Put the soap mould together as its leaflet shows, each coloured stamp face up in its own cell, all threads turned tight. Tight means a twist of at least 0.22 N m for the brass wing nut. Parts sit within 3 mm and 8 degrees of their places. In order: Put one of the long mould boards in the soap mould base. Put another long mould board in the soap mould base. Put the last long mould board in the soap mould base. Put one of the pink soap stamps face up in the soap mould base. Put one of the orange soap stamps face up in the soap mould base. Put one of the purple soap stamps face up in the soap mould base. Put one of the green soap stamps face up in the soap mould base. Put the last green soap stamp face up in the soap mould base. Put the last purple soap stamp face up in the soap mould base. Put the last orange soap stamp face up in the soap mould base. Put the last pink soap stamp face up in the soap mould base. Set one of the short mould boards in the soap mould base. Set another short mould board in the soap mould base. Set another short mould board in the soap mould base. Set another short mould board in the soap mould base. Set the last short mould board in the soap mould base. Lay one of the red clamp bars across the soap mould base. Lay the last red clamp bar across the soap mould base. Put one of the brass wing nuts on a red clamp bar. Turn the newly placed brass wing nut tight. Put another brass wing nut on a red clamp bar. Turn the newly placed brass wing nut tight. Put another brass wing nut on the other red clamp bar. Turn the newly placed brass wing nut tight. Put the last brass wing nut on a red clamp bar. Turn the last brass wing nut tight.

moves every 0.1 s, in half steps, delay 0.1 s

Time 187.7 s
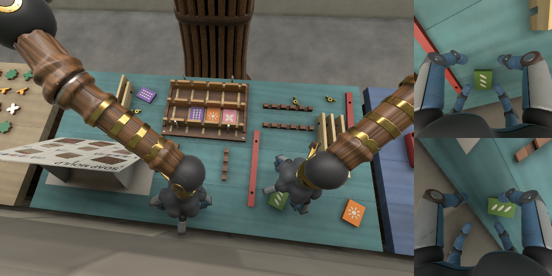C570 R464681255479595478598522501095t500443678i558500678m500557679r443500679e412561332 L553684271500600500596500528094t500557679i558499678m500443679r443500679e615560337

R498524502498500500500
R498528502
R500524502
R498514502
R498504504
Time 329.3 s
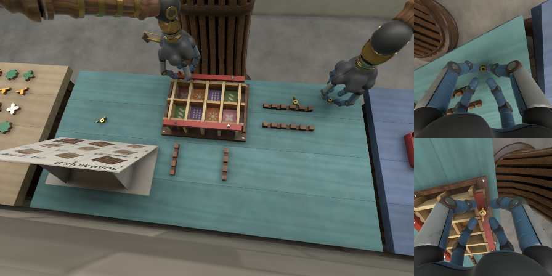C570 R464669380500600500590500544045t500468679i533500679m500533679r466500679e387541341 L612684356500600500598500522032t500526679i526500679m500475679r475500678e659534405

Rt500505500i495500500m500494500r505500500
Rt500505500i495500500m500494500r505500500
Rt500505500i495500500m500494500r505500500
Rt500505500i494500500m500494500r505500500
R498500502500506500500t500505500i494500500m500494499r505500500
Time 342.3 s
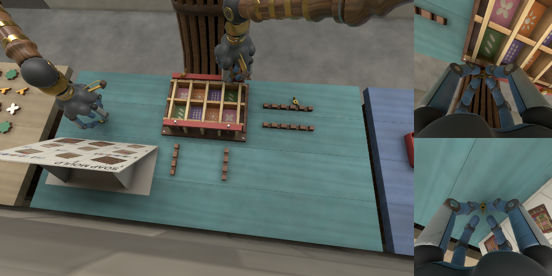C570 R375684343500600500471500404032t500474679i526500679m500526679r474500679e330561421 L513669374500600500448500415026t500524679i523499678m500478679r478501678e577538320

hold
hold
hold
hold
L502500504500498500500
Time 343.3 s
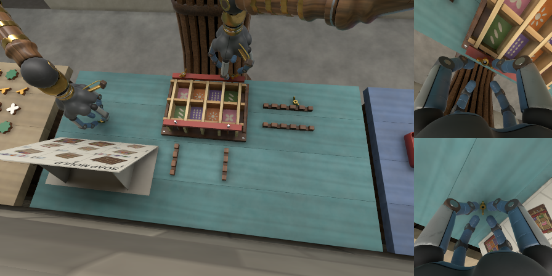C570 R375684343500600500471500404032t500474679i526500679m500526679r474500679e330561421 L510668384500600500468500405061t500542680i540500679m500461679r460500678e580548323

L529500542500466500500t500497499
L540500515500466500500e585532545
L542502485500464500500e607524556
L525502462500464500500t500498499e583508545
L501502446500464500500
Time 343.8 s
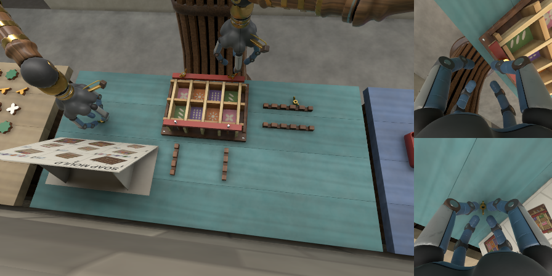C570 R375684343500600500471500404032t500474679i526500679m500526679r474500679e330561421 L517668388500600500502500400057t500537678i540500679m500461679r460500678e597560334

L471502450500464500500t500502501
L445500463500464500500t500504501
L436500491500464500500t500504501
L438500519498466500500t500503501
L457500541498466500500t500501501
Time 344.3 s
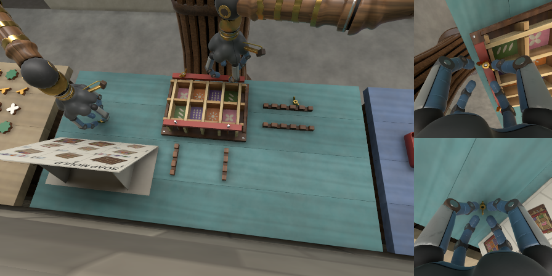C570 R375684342500600500471500404032t500474679i526500679m500526679r474500679e330561421 L506668379500600501536501407060t500541679i540500679m500461679r460500678e599567339

L481498552498466500500
L513500546498466502500t500498500
L536500531500466502500t500496499
L546500503500464500500e561504543
L544502473500464500500e563494539
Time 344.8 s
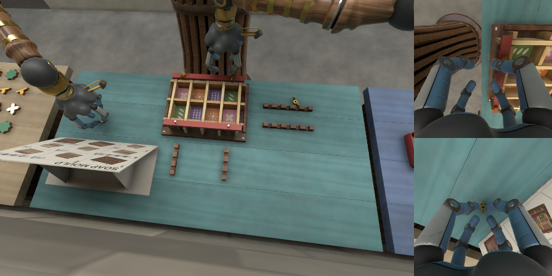C570 R375684343500600500471500404032t500474679i526500679m500526679r474500679e330561421 L506668388500600500565500424058t500539679i540500679m500461679r460500678e600580349

L525502450500464500500t500501500e546494529
L501500438500464500500e520506522
L471500444500464500500t500503501
L451500459500466500500t500503501
L442500487500466500500
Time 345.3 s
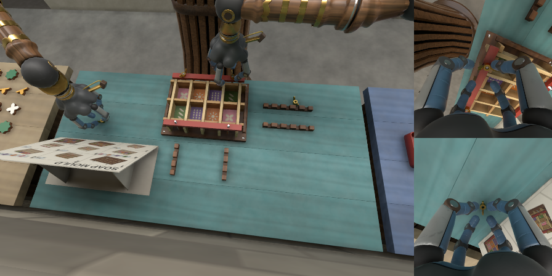C570 R375684343500600500471500404032t500474679i526500679m500526679r474500679e330561421 L506668374500600501587500451060t500540679i540500679m500461679r460500678e609583357

L446500513498466500500
L469500536498466500500
L495500546498466500500t500497499
L523498540498466502500
L544500523500464502500t500498499
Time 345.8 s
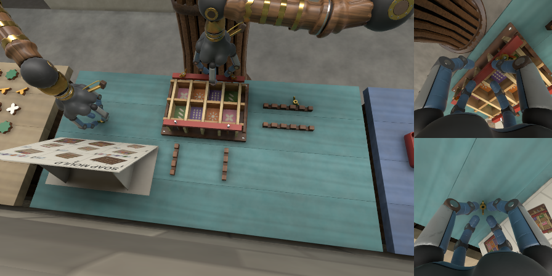C570 R375684343500600500471500404032t500474679i526500679m500526679r474500679e330561421 L498668379500600500599500483059t500539679i540500679m500461679r460500678e600596365

L556500493500464500500e555492545
L551502465500464500500
L529502446500466500500t500503501
L505500436500466500500
L479500444500464498500t500503501
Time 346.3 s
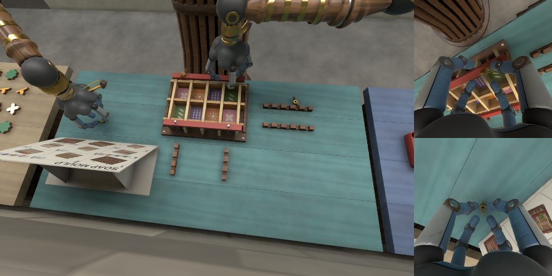C570 R375684343500600500471500404032t500474679i526500679m500526679r474500679e330561421 L508668372500600500598500518058t500539678i540500679m500461679r460500678e612595376

L459500461500466500500
L452498491498466500500t500499500
L458498519498464500500
L481500538498466500500t500497499
L507500548498466500500t500497499e503520546
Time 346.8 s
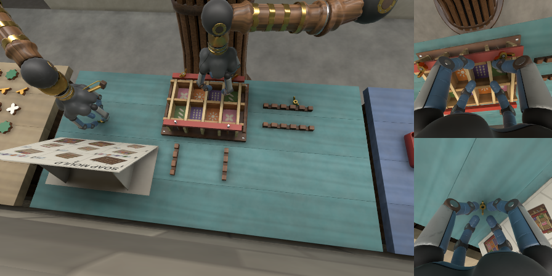C570 R375684342500600500471500404032t500474679i526500679m500526679r474500679e330561421 L498668367500600501586499551060t500541679i540500679m500461679r460500678e602605382

L535500539498464500500t500499500
L556500521500464500500t500501501
L564500493500466500500
L560502475500468500500t500503501
L536502497500480500500t500503501
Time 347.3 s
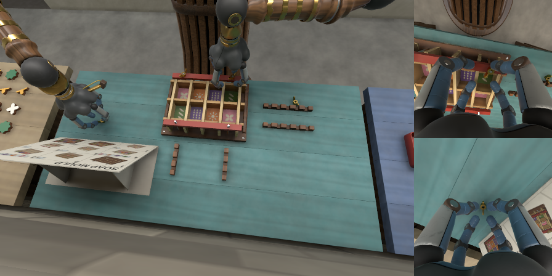C570 R375684343500600500471500404032t500474679i526500679m500526679r474500679e330561421 L510669371500600500564500576057t500538679i540500679m500461679r460500678e610605393

L512502530
L502500530e502502510
hold
hold
Lt500500499
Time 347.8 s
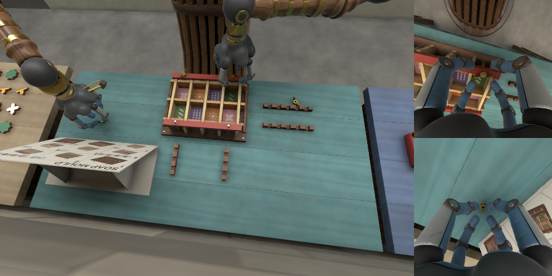C570 R375684343500600500471500404032t500474679i526500679m500526679r474500679e330561420 L513669374500600500560500580060t500540679i540500679m500461679r460500678e614604398

Lt500496499i498500500m500503500r502500500
L502500502502498500500t500494499i496500500m500505500r504500500
L502498500502496500500t500495500i496500500
Lt500496500i496500500m500505500r504500500
Lt500496500i496500500m500505500r504500500
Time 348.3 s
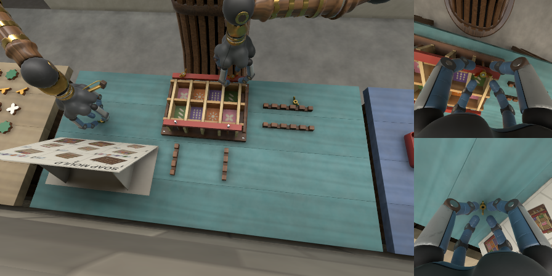C570 R375684343500600500471500404032t500474679i526500679m500526679r474500679e330561420 L513669374500600501559499581050t500535678i537500679m500465679r463500678e614604398

Lt500496500i496500500m500505500r504500500
L502500502t500496500i496500500m500505500r504500500
Lt500496500i495500500m500505500r504500500
Lt500496500i495500500m500505500r504500500
Lt500496500i495500500m500505500r504500500
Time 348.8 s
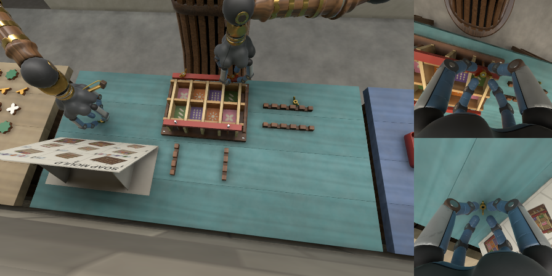C570 R375684343500600500471500404032t500474679i526500679m500526679r474500679e330561420 L513669374500600501559499581037t500529678i531500679m500472679r469500678e614604398

Lt500496500i495500500m500505500r504500500
Lt500496500i495500500m500505500r504500500
L502500502500506502500t500496500i495500500m500506500r504500500
L502500502500540502500t500496500i495500500m500506500r504500500
L504500502498576500500t500496500i495500500m500506499r504500500
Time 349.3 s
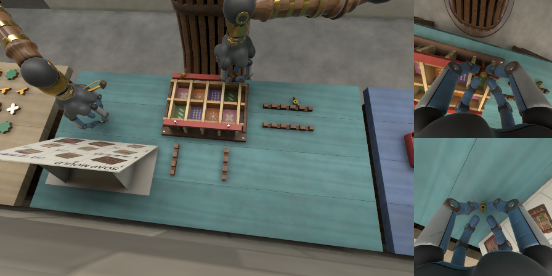C570 R375684343500600500471500404032t500474679i526500679m500526679r474500679e330561420 L513669374500600501564500577023t500522678i524500679m500479679r474500679e614604398

L502498500498590500500t500496500i495500500m500501499r505500500e513448408
L502498502500592502500t500501500i495500500r505500500
L502500502502592502500i494500500r505500500
L502500502502592500500i494500500r505500500e493438404
L502498502500592500500i494500499r505500500
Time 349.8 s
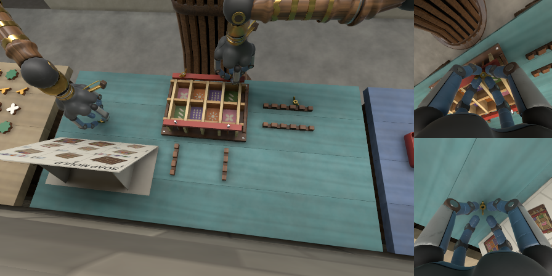C570 R375684343500600500471500404032t500474679i526500679m500526679r474500679e330561420 L513669374500600500600500501021t500521679i517500679m499480679r481500679e616589373

L502498502500590502500i499500499r505500500
L502498500500590502500r506500500
L502498500500592502500t500498499i494500497m501503498r504500497
L502500502502592502500t500494497i488500494m501509495r509500494e455422417
L502500502502592500500t500491495i483500491m501514492r514500490
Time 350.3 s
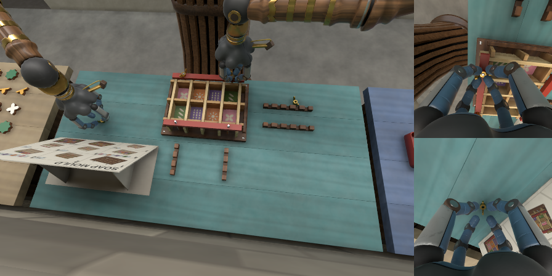C570 R375684343500600500471500404032t500474679i526500679m500526679r474500679e330561421 L513669374500600500563500423022t500522679i516500679m498480679r484500679e609570347

L500498500500592500500t500490495i483500491m502515492r515500491
L500498500500586502500
L500498502500554502500e463456465
R502498502 Lm505511494
Lt500493497i487501493m505509496r512500494
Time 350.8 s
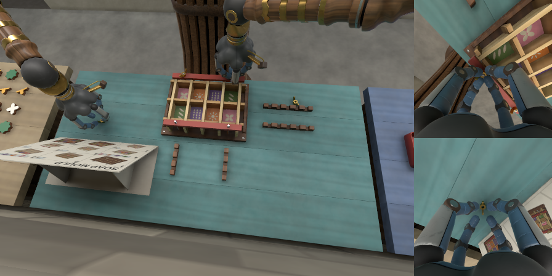C570 R375684342500600500471500404032t500474679i526500679m500526679r474500679e330561421 L513669374500600500501500400017t500520678i513499679m494484677r484500678e594552329

Lt500496498i492501496m506505498r508500496
hold
hold
L500500502500500500500
hold
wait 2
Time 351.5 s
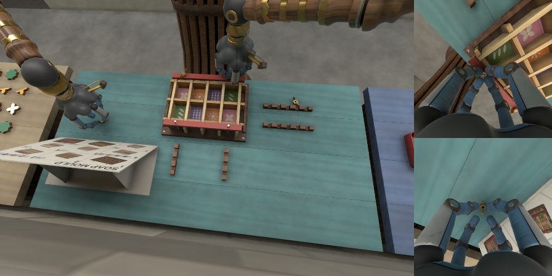C570 R375684343500600500471500404032t500474679i526500679m500526679r474500679e330561421 L513669374500600500501500400018t500521678i513499679m494484677r484500679e594552329

R502508502 L500498502500486502500t500496498i493501496m504504498r507500496
R500518502 L498498502500470502500t500499499i499501498m504500500r502500498
R500526502 L498498502500464500500t500502500i507501499m504495501r496500499
R500530502 L500496502500464500500t500503501i509501500m504493502r492501501
R502526502 L500494502500466500500t500503501i509500500m503493501
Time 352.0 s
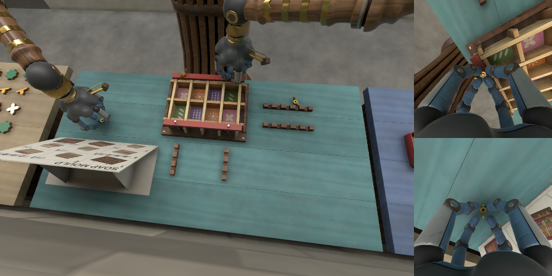C570 R375689343500600500471500404032t500474679i526500679m500526679r474500679e331563420 L513669374500600501522501402020t500522678i517500678m498481678r483499678e598556333

R502516502 L502492502500472500500i506500501r495500501
L502494502500484500500r498500500
L502498502
Rr499500500
hold
Rt500502500i498500500m500498500r503500500 Lm500501500
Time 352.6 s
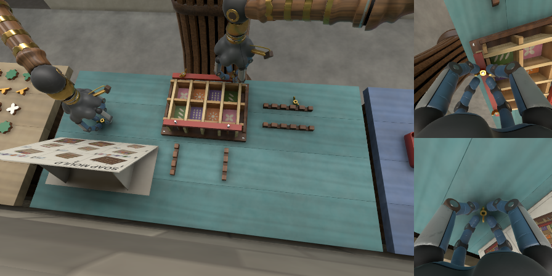C570 R375691343500600500471500404032t500474679i526500678m500526679r475500679e332565420 L513667374500600501538501407028t500524679i524500679m500476679r476500679e602560337

Rt500505500i496500500m500496500r504500500
Rr505500500
Rt500505500i496500500m500495500r505500500
Rt500504500i496500500m500496500r505500500
Rt500504500i496500500m500496500r505500500
Rt500505500i495500500m500495500r505500500
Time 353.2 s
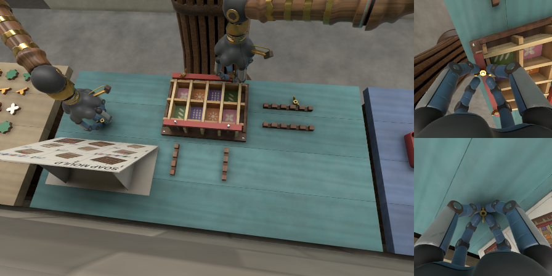C570 R375691343500600500471500404020t500481679i521500679m500520679r481500679e332565420 L513667374500600501538501407028t500524679i524500679m500477679r476500679e602560337

Rt500504500i495500500r505500500
R502504502i495500500m500495500r502500500
Rt500502498i497500498m500497498r503500498
Rt500505496i493500495m500493495r508500495
Rt500508495i489501493m501489493r512501493
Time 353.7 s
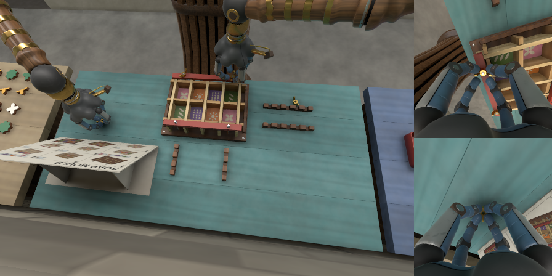C570 R375691342500600500471500404014t500484679i517499679m500517679r484500679e332565420 L513667374500600501538501407028t500524679i524500679m500477679r476500679e602559337

hold
R502500502 L502496502
R502488502500498500500 L502484502
R502474502500496500500r510500494 L506468500
R506454502500492500500e486468494 L522450494500496500500
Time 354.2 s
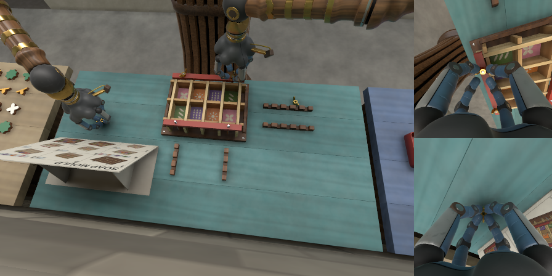C570 R375690343500600500472500404012t500485678i517500678m500516678r485500678e332565420 L513665374500600501538501407028t500524679i524500679m500477679r476500679e602559336

R514436500500488500500e484458488 L542440483500492502500
R530422498500480500500e484452480 L572446467498488502500
R550416495500470500500e488450468 L599460455500486500500
R578422489500462500500e499458446 L613476448500482500500
R602436484500456500500e513472424 L617488444500480500500
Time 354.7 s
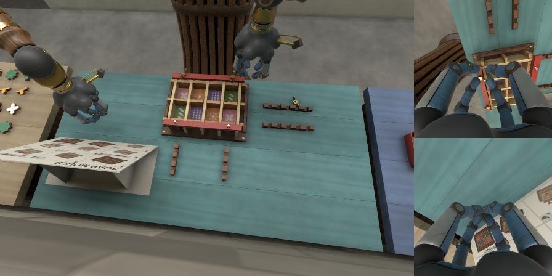C570 R383671341500600499492499400012t500485678i517500678m500516678r485500678e328553417 L531652365499600500547500412028t500524679i524500679m500477679r476500679e620541342

R618460480502452500500e527486404 L619496442500480500500
R624480480502450500500e540500393 L619498442500480500500
R626492480500448500500e552508391 L617500442500480500500
R626498480500448498500e562512393 L615500444500480500500
R628498480500450498500e572512393 L613500446498482498500e549472579
